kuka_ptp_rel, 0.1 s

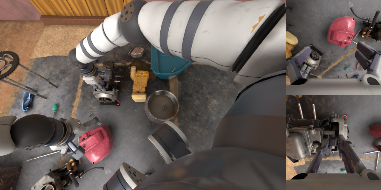R joints 122 1 56 46 -77 -55 0, 581 -58 166, 0 0 -100, -71 70 0, 28. L joints 158 9 29 122 75 31 -70, 389 117 254, 0 0 -100, 0 100 0, 120. Torso joints 16. Camera 223 -38 726, 26 -25 -93, -69 -73 0

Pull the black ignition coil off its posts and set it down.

; hold
